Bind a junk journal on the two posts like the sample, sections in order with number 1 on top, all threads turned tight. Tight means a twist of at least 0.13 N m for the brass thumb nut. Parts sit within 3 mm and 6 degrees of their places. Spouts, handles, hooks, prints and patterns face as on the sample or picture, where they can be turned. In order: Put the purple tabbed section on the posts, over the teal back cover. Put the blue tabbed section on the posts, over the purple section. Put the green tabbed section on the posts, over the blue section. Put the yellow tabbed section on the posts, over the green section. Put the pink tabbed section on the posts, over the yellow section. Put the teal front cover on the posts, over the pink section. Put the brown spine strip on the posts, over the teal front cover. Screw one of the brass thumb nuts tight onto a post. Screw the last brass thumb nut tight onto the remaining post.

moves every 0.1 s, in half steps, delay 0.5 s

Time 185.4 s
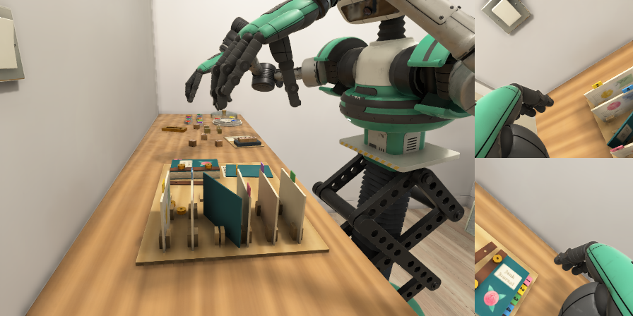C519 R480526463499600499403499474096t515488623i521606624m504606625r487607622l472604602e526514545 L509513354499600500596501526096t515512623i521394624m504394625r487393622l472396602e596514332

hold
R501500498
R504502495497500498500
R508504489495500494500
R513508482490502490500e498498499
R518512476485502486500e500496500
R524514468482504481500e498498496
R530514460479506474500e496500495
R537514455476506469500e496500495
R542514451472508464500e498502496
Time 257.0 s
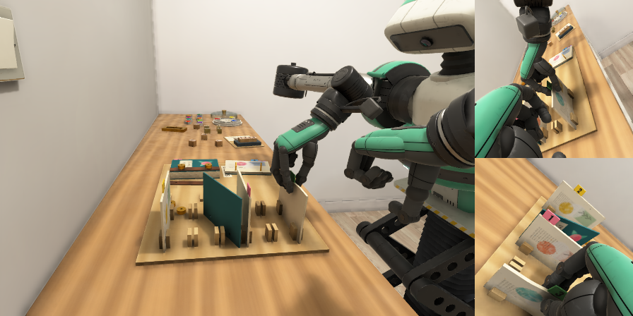C519 R530558380499600500401499484001t515537625i524554626m506554626r490540566l478539559e540514469 L550543336491596525532526409023t517480606i517427607m506457574r490460566l479461559e637517278

R496428515491512488500m500492496r500500497l500500498
R494422521488518483500r500500497l500500498
R493420525485522481500
R492430534481524478500r500501497l500501498
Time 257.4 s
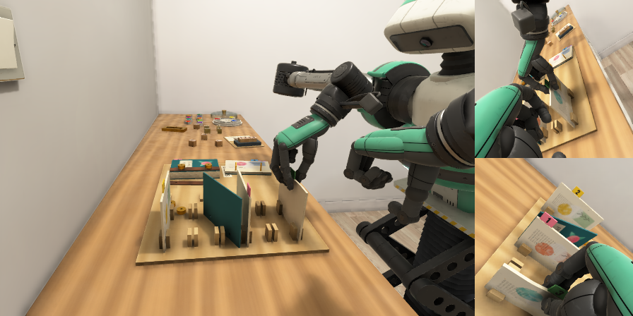C519 R530555380500600499401499484000t515539624i525552626m506554625r490540563l479540557e540512470 L550544336491596525532526409023t517480606i517427607m506457574r490460566l479461559e637517278

R489446544483524477500
R486470562483524477500e516508562
R480492575483524477500r499501499l500501498
R479508587483524477500
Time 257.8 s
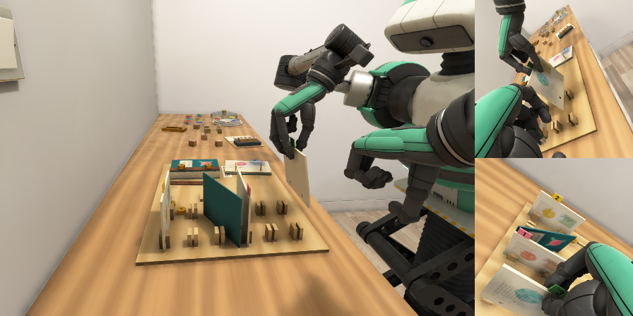C519 R530539383509599491401508494000t515539624i523553626m507554625r490540560l479540554e541508473 L550543336491596525532526409023t517480606i517427607m506457574r490460566l479461559e637517278

R478518591483524477500
R477522593483524477500t502517494r500502499
R477524593483524477500
R479524594483524477500e562524580
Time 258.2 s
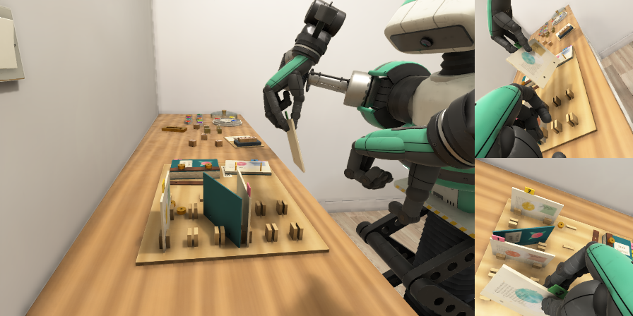C519 R528530392521595477403523508000t515539624i523553626m507554625r490541557l479541552e544508482 L550544336491596525532527409023t517480606i517427607m506457574r490460566l479461559e637517278

R479524594483524477500
R479524594483524477500
R479526594481524478500
R479524594481524478500
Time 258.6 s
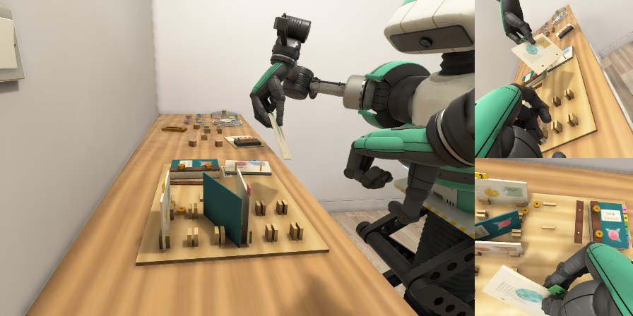C519 R523533413532584457413544522000t514539624i523553626m507554625r490543556l478542551e552516501 L550543336491596525532527409023t517480606i517427607m506457574r490460566l479461559e637517278

R479524594483524477500
R479524590484524478500
R480526585484524478500
R485528576483524477500
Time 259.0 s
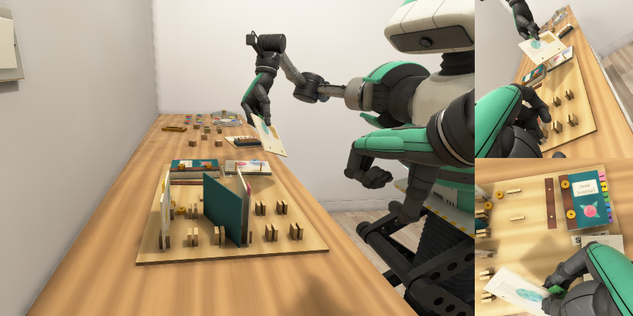C519 R518538433536571439427562529000t514539624i523553626m507554625r490543556l478542551e566521517 L550543336491596525532527409023t517480606i517427607m506457574r490460566l479461559e637517278

R489532564483524477500
R493536545483526477500
R495540529483526477500
R498540519483524477500
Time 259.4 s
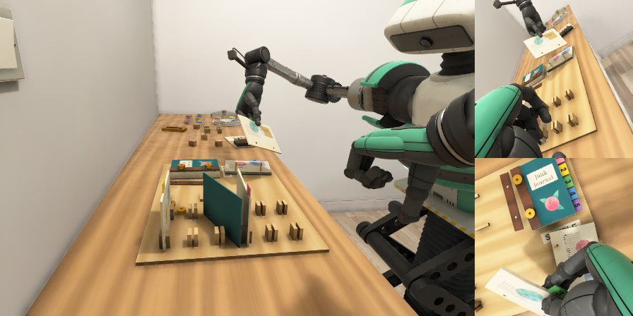C519 R514542450535557426442575531000t514539624i523553626m507554625r490543556l478542551e579523526 L550543336491596525532526409023t517480606i517427607m506457574r490460566l479461559e637517278

R501542516481524478500
R501542516481524478500
R501542516483524477500
R502540514483524477500
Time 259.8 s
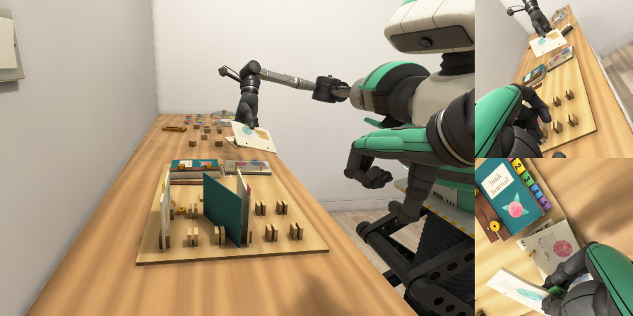C519 R511549464529540413462588529000t514539624i523553626m507554625r490543556l478542551e586523529 L550543336491596525532526409023t517480606i517427607m506457574r490460566l479461559e637517278

R502538511483524479500
R501524508490514487500
hold
R500500500500500500500
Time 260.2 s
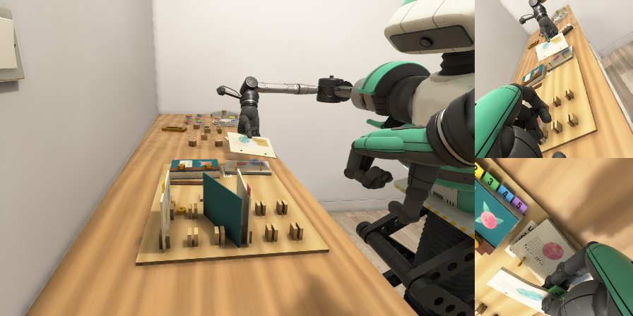C519 R510558468516521404486597519000t514539624i523553626m507554625r490543556l478542551e590524530 L550543336491596525532526409023t517480606i517427607m506457574r490460566l479461559e637517278

hold
R501500498
R501508498496504495500
R500516500496506489500
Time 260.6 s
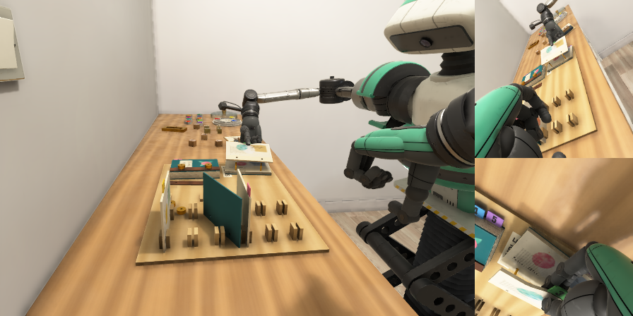C519 R510565470505510401500599510000t514539624i523553626m507554625r490543556l478542551e592524531 L550543336491596525532526409023t517480606i517427607m506457574r490460566l479461559e637517278

R500516500499504492500
R500512500507500498500
R502508501519500502500
R502504501527500501500
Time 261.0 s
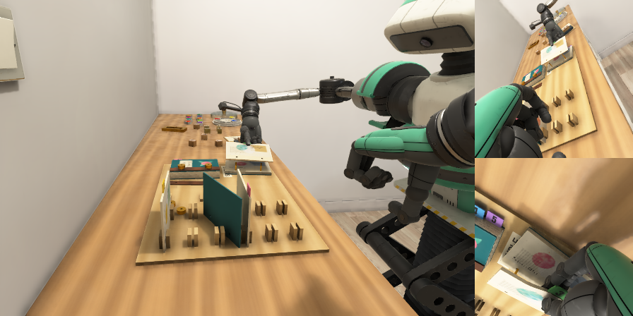C519 R510565470505510401500599510000t514539624i523553626m507554625r490543556l478542551e592524531 L550543336491596525532526409023t517480606i517427607m506457574r490460566l479461559e637517278

R500502500529500502500
R500502500526500502500
R501502498524500501500
R500504497524500501500
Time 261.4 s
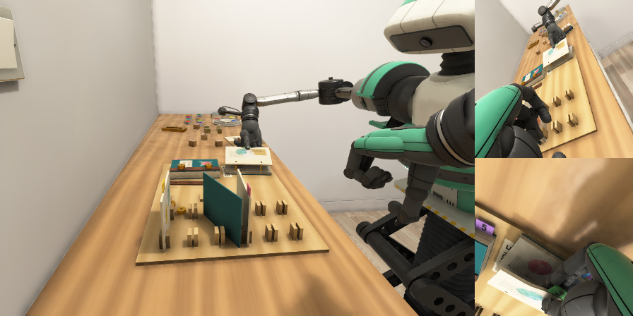C519 R510568470503512401505599512000t514539624i523553626m507554625r490543556l478542551e591525530 L550543336491596525532526409023t517480606i517427607m506457574r490460566l479461559e637517278

R500504497524500501500
R501502496522500501500
R501502496514500501500i499491497
hold
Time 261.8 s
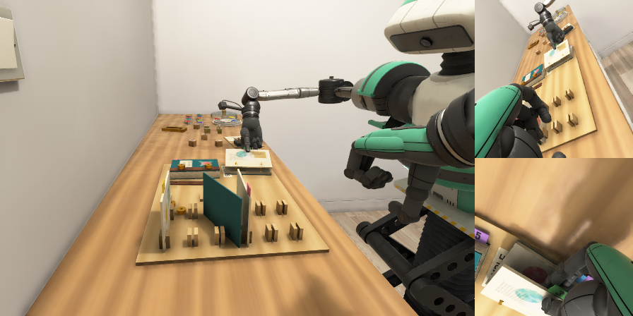C519 R510570470502532405504595532000t514539624i523553626m507554625r490543556l478542551e591524530 L550543336491596525532526409023t517480606i517427607m506457574r490460566l479461559e637517278

hold
R500498500504498501500t501513495i498494497m499494497
R500498500509498502500t500504498i499498499m500498499
R500498500509500502500t500499500i500501500m500501500
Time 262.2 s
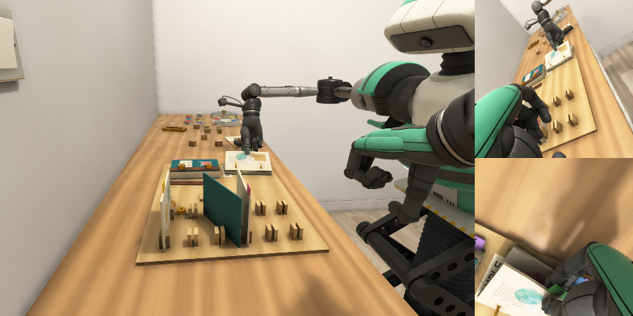C519 R510571469501547412503588547000t514539624i523553626m507554625r490543556l478542551e589524530 L550543336491596525532526409023t517480606i517427607m506457574r490460566l479461559e637517278

R502498501510500500500t500499500i500502500
R502498501510500500500t500499500i500502500m500502500
R499498504509498502500t500498500i500503500m500502500
R500496510510498503500t500495500i499507500m500506500r500499501l500499501
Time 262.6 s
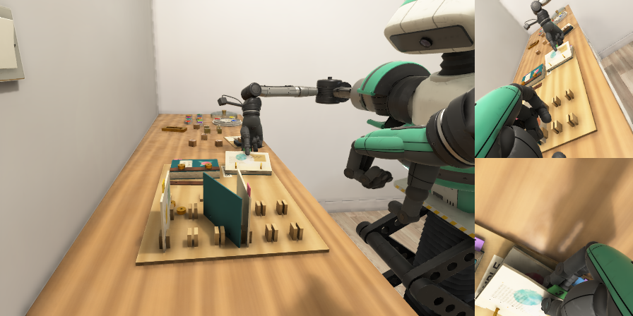C519 R510571469502550414503586550000t515539624i525552626m506554625r490543556l478542551e589525530 L550543336491596525532526409023t517480606i517427607m506457574r490460566l479461559e637517278

R499496517512498501500t500492500i499510500m500508500r500499502
R501494526513498502500t500494500r500498506l500499504
R500490530515494504500r500499504
R498478529514488505500i500501500r500497504l501499506
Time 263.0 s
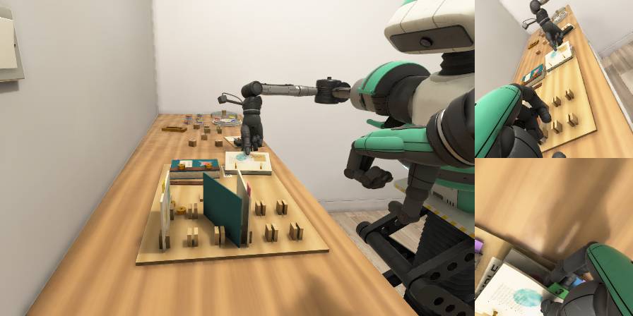C519 R510571470501556417502582557004t514537625i525555626m507556625r490543556l478542551e588525529 L550543336491596525532526409023t517480606i517427607m506457574r490460566l479461559e637517278

R497468523514482508500r500499505l500500503
R499456512513476512500l500500503
R500444500513472515500e497486500
R502440494513468515500l501499502
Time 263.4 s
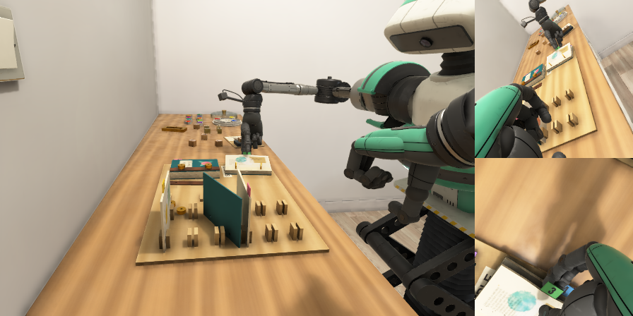C519 R510571475502564423499577564019t514530625i524564626m507564625r490541560l478540553e588524529 L550543336491596525532526409023t517480606i517427607m506457574r490460566l479461559e637517278

R500438490512466514500
R498442489512466514500
R495444484512468514500
R487456465510470513500
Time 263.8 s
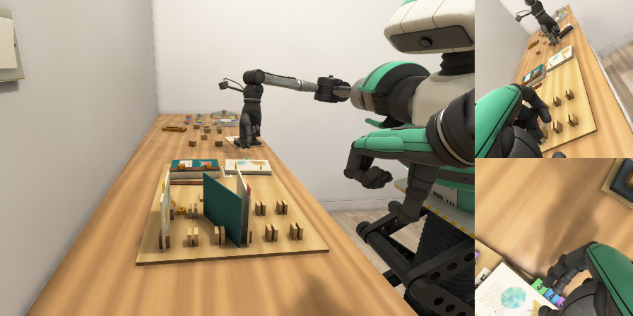C519 R509563479507572431483569570020t514529625i524565626m507564625r490540565l478540558e588523529 L550543336491596525532526409023t517480606i517427607m506457574r490460566l479461559e637517278

R476468442510470513500
R465482421510472513500
R457492407509474512500
R454496402509474512500e424500445
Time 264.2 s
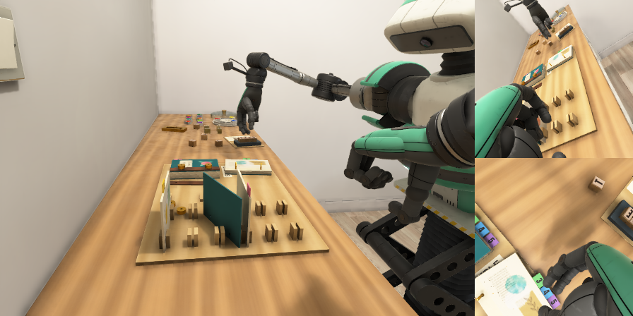C519 R510550477515580441459559569020t514529625i524565626m507564625r490540566l479539560e586521529 L550543336491596525532526409023t517480606i517427607m506457574r490460566l479461559e637517278

R453496399510474513500e428494440
R455494398509474514500
R456496399509474512500
R455496400509476512500
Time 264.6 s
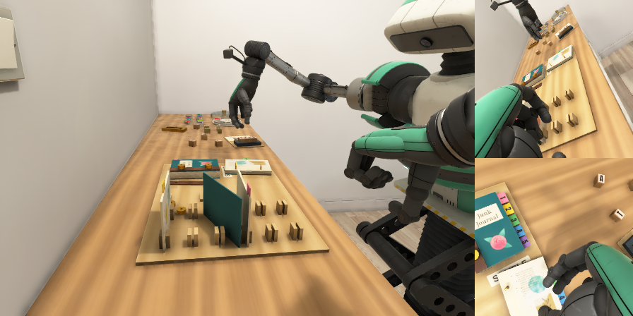C519 R504544464519586452439549562020t514529625i524565626m507564625r490540566l479539560e575522523 L550543336491596525532526409023t517480606i517427607m506457574r490460566l479461559e637517278

R455496400508476513500
R455496400508474513500
R453496399509474514500e461482415
R453498399509474514500e469480416
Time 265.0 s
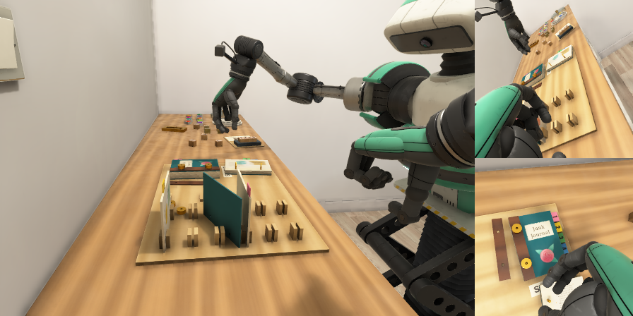C519 R494544442520591462423538552020t514529625i524565626m507564625r490540566l479539560e558521510 L550544336491596525532526409023t517480606i517427607m506457574r490460566l479461559e637517278

R455496400508474513500e472482408
R455498400509476512500e480484404
R455496400509476514500
R460500404509474514500
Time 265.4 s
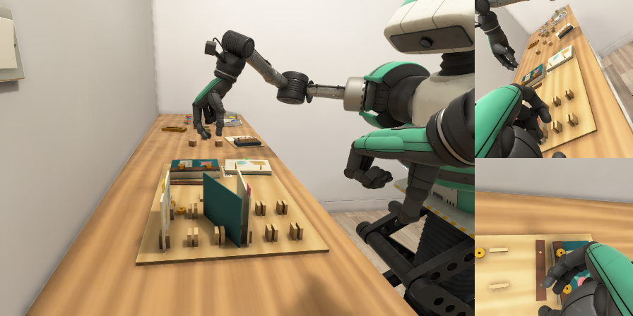C519 R484543421519594473412528538020t514529625i524565626m507564625r490540566l479539560e547520492 L550543336491596525532526409023t517480606i517427607m506457574r490460566l479461559e637517278

R465504408509472514500
R477514417509472514500
R490522424509470514500
R500530434511468516500
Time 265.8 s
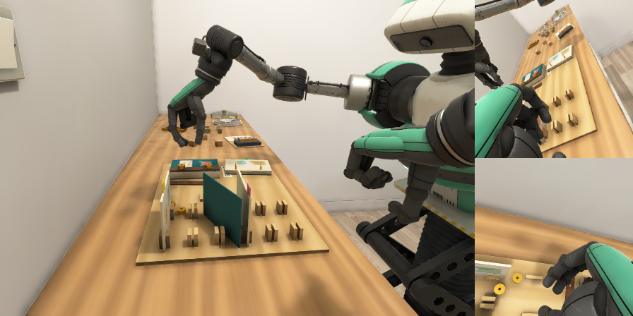C519 R474542399514598483404518521020t514529625i524565626m507564625r490540566l479539560e540515472 L550543336491596525532526409023t517480606i517427607m506457574r490460566l479461559e637517278

R506532442509470514500
R505522466506482509500
hold
R500500500
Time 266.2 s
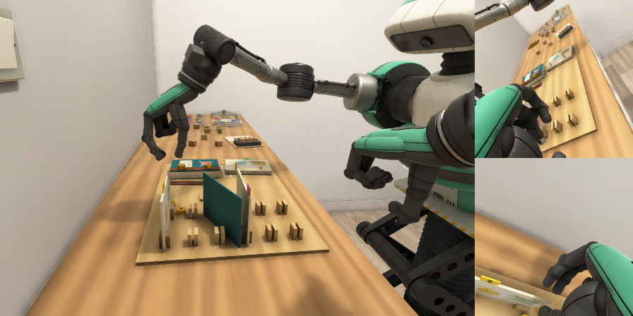C519 R468544380507600494400507501020t514529625i524565626m507564625r490540566l479539560e540513451 L550544336491596525532526409023t517480606i517427607m506457574r490460566l479461559e637517278

hold
R502502501t501503500i500495499m500497500
R502518501t501506500i500493499m500495500e498504509
R500536500e499512512
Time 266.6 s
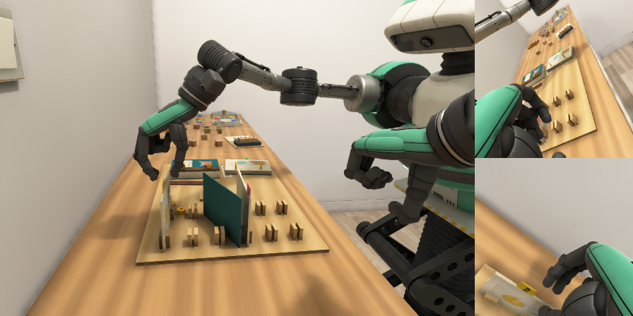C519 R468549370499600501401500484020t514529625i524565626m507564625r490540566l479539560e541516444 L550544336491596525532526409023t517480606i517427607m506457574r490460566l479461559e637517278

R500540500t500505500i500496500m500495500e500518510
R500536500t500505500i500496500m500495500e501518508
R500520503499500502500t500505500i500496500m500495500
Rt500505500i499496500m500495500
Rt499500500i499495500m500495500
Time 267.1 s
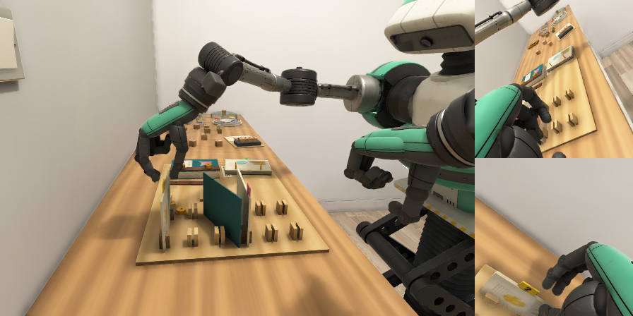C519 R469551370499600500401499484014t515532625i524561625m507562625r490540566l479539560e541516444 L550544336491596525532526409023t517480606i517427607m506457574r490460566l479461559e637517278

Rt500506498i499498499m499498499
Rt501514495i499496498m499496497r500500497l500500498
R500500500t502520492i498495497m499494496l501500497
Rt502517493i498493497r500500497
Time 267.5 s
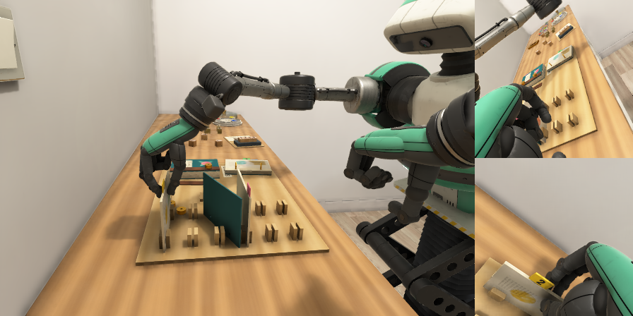C519 R468558370499600500401499484002t515538625i524555625m507556625r490540566l479539560e541520446 L550543336491596525532526409023t517480606i517427607m506457574r490460566l479461559e637517278

Rt502517494i498491497m499492496r500500497l501501497
R501486498m499491496r500500497
R500464500r500500497l500500498
R502440501r500500497l500500498
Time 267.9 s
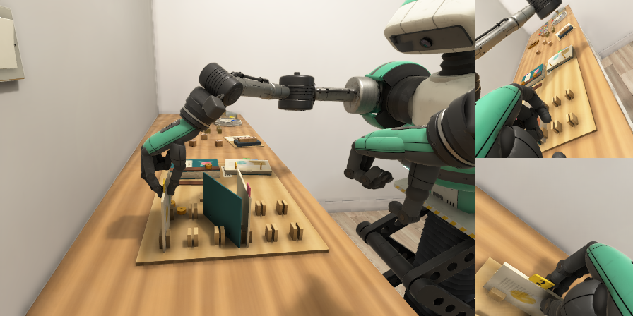C519 R468558370499600500401499484000t515539625i524554625m506554625r490540565l479539559e541520446 L550544336491596525532526409023t517480606i517427607m506457574r490460566l479461559e637517278

R502424501500500497500
R499416504496504495500t501517493m500492496r500501498l500501498
R498408509493508492500e512446481
R501410518491512488500e514444488
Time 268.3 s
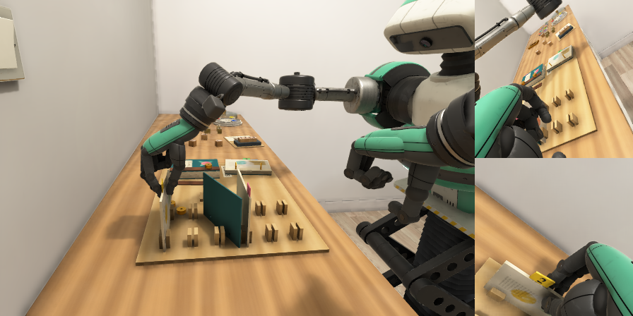C519 R468557370499600500401499484000t515540624i523554626m506554625r490540561l479540555e541519446 L550544336491596525532526409023t517480606i517427607m506457574r490460566l479461559e637517278

R505420529488516486500r499501499l500501499
R514446544486518482500
R523472563485522481500
R529496577484522478500r500502499
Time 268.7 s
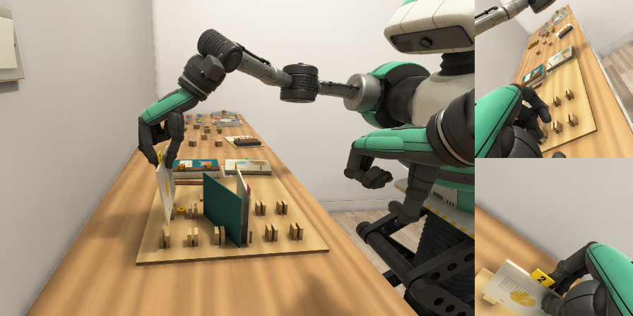C519 R468545370500600499401500485000t515540624i523554626m506554625r490540558l479540553e542512443 L550543336491596525532526409023t517480606i517427607m506457574r490460566l479461559e637517278

R533512588483522477500
R538522592483524477500
R541526591483524477500e503534608
R541526591484524475500
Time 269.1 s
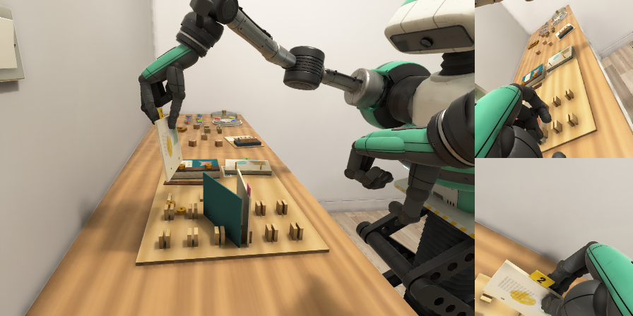C519 R470526376511599489401510496000t515540624i523554626m507554625r490541557l478541551e543503444 L550544336491596525532527409023t517480606i517427607m506457574r490460566l479461559e637517278

R540526593484524475500
R540526593483522477500
R543526593483522477500
R543526593484524475500
